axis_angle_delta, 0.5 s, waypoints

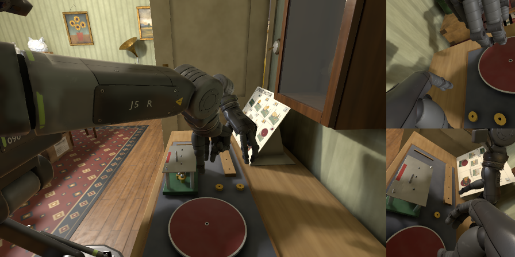R 580 -61 187, 0 2 -100, 34 94 1, 44, tips 15 17 124, 24 76 125, 6 76 125, -10 40 66, -21 39 59. L 685 65 147, 1 -2 -100, -51 86 -2, 90, tips 15 6 125, 23 -96 127, 6 -101 125, -10 -40 66, -21 -39 59. Base. Camera 564 -472 431, -3 94 -35, 100 2 -3

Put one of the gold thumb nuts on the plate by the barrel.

right position: 0.0 0.0 0.0; gripper: 4.4; thumb: 0.0 0.0 0.0; index: 0.0 0.0 0.0; ring: 0.0 0.1 0.0; little: 0.0 0.0 0.0
left position: 0.7 -0.1 -1.5; rotation: 0.57 -0.82 0.00 0.1; gripper: 7.4; thumb: 0.0 -0.8 0.0; index: 0.0 0.7 -0.2; middle: 0.0 0.9 0.0; ring: 0.0 0.0 0.0; little: 0.0 0.0 0.0
base: 0.0 0.0 0.0
